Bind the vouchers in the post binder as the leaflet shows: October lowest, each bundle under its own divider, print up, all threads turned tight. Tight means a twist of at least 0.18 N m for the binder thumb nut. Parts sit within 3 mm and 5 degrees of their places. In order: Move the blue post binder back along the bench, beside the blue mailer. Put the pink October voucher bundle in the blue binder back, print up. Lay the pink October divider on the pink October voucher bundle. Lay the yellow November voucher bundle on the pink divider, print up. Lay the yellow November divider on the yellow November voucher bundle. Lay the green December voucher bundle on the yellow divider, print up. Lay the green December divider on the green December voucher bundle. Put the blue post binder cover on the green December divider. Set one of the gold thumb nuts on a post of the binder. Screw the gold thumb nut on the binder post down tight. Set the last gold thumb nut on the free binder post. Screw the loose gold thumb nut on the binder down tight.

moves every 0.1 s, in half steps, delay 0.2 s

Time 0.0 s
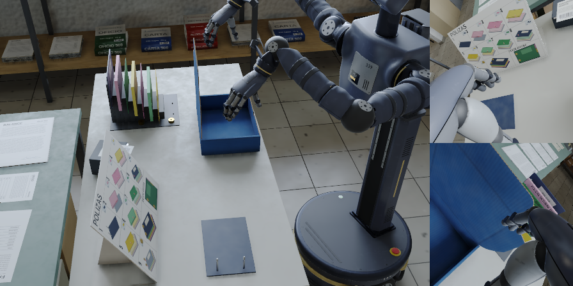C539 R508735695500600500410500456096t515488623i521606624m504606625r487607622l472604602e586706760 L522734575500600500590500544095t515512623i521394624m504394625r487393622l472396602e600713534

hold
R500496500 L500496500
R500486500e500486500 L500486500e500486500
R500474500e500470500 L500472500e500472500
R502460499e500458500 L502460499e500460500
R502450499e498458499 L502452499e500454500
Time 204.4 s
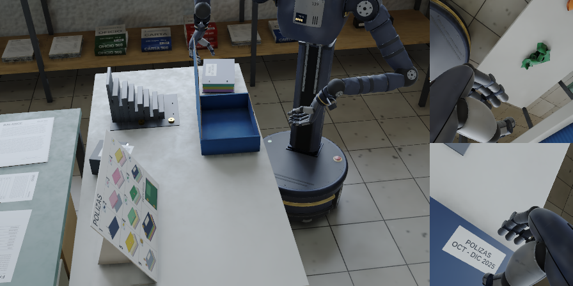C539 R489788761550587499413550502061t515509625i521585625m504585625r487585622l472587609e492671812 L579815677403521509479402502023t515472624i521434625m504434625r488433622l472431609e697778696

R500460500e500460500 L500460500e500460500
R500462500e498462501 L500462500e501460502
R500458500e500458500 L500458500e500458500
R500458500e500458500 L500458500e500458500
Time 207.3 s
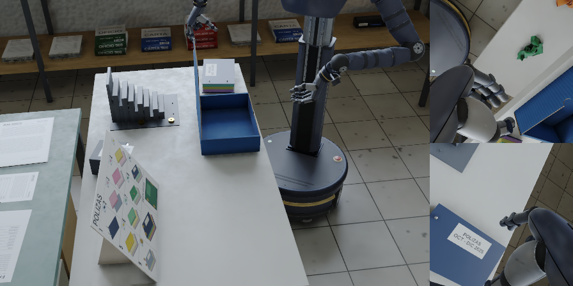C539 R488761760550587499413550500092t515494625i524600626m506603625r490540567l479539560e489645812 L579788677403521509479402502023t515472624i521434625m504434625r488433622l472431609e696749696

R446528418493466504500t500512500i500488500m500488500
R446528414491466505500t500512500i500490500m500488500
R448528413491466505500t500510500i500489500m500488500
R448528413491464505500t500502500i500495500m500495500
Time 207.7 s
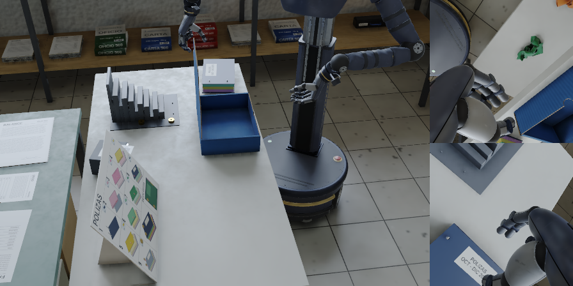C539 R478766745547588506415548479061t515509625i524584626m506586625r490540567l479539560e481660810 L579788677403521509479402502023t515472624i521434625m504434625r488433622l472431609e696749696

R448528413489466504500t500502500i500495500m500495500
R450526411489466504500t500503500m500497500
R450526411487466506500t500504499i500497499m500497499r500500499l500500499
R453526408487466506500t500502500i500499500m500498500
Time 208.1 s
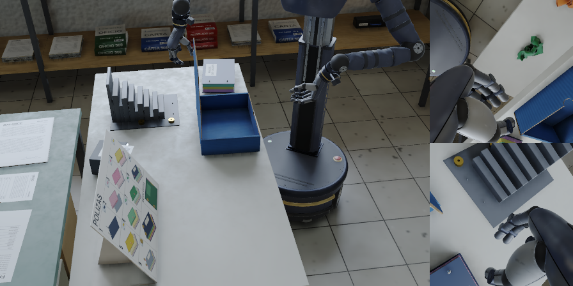C539 R466773725543590512424543452043t515517625i524575626m506576625r490540567l479539560e476698806 L579788677403521509479402502023t515472624i521434625m504434625r488433622l472431609e696749696

R455524409487466506500
R460524410485466507500
R462522416485468507500l500500501
R465522419483468507500
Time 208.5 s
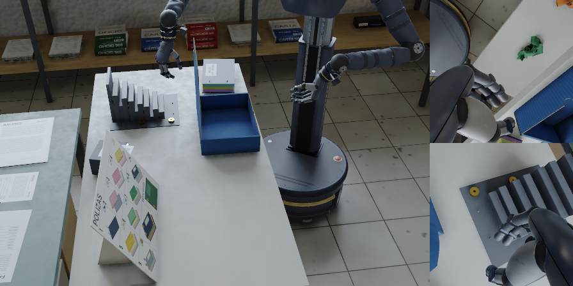C539 R457778708538591514436537433038t515520625i524573626m506573625r490540566l479539559e477717795 L579788677403521509479402502023t515472624i521434625m504434625r488433622l472431609e696749696

R471522425481468508500
R479524433481468508500
R488526441483468507500
R495528449482468510500
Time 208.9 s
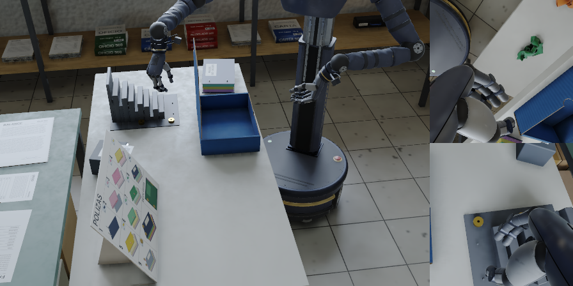C539 R450784690532594511453526416038t515520625i524573626m506573625r490540566l479539560e480726777 L579788677403521509479402502023t515472624i521434625m504434625r488433622l472431609e696749696

R501528456482470510500
R509528462482470510500
R515528468483470512500
R519528473485472511500
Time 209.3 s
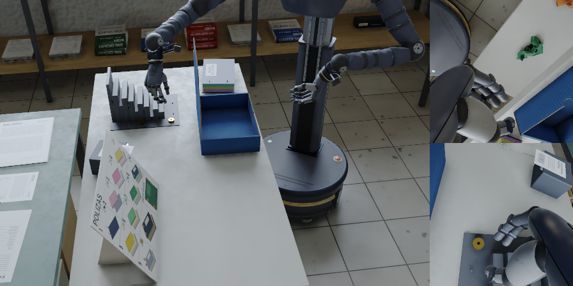C539 R448790679525597506474513404038t515520625i524573626m506573625r490540566l479539560e483730765 L579788677403521509479402502023t515472624i521434625m504434625r488433622l472431609e696749696

R515532481490482507500
R508540491495492504500
R504532499
R500514500498498501500
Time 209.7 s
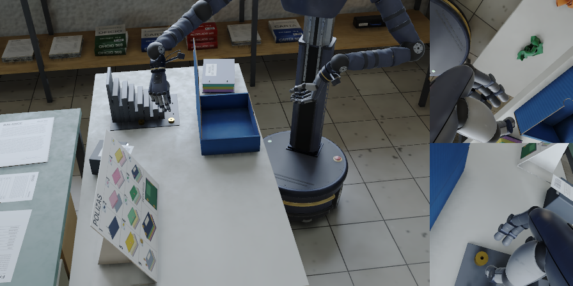C539 R452796672518598500492501400038t515520625i524573626m506573625r490540566l479539560e487734760 L579788677403521509479402502023t515472624i521434625m504434625r488433622l472431609e696749696

R500500500
R500498500500500500500
R501500502
R502514499
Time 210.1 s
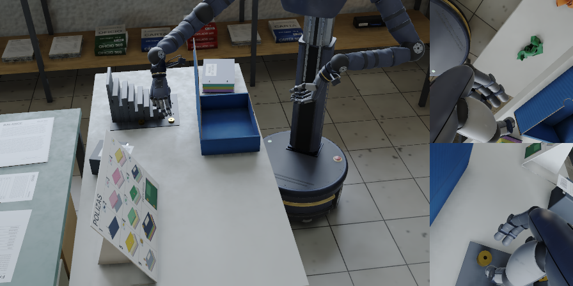C539 R452800672517598499494500400038t515520625i524573626m506573625r490540566l479539560e488735759 L579788677403521509479402502023t515472624i521434625m504434625r488433622l472431609e696749696

R504532499
R506538498
R506536498
R504530499
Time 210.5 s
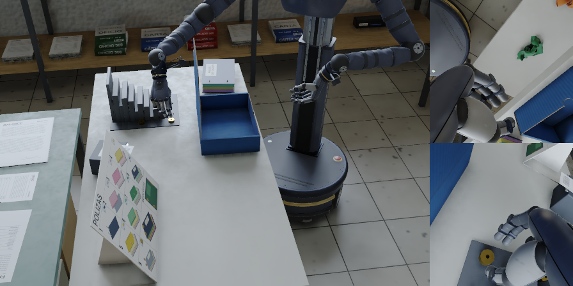C539 R452803672518598499493500400038t515520625i524573626m506573625r490540566l479539560e489736757 L579788677403521509479402502023t515472624i521434625m504434625r488433622l472431609e696749696

R504524501
R502514501
hold
hold
